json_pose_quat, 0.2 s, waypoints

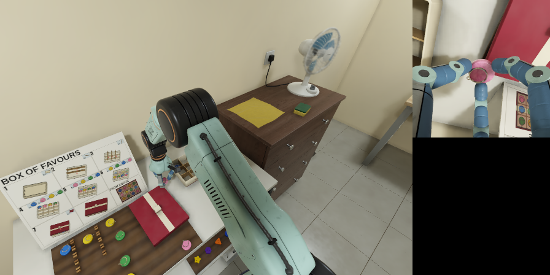R 573 -7 72, -1 1 -100, 11 99 0, 30, tips 0 -22 147, 20 12 146, -20 11 146. Base. Camera 36 159 779, 61 -46 -65, -60 -80 0
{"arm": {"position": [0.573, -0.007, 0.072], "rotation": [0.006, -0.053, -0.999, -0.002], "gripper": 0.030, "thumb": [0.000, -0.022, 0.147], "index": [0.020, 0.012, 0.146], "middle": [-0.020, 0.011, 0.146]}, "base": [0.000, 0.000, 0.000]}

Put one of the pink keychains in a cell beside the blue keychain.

{"arm": {"position": [0.607, -0.071, 0.072], "rotation": [0.002, 0.084, -0.996, 0.001], "gripper": 0.015, "thumb": [0.000, -0.018, 0.145], "index": [0.015, 0.008, 0.144], "middle": [-0.015, 0.009, 0.144]}}
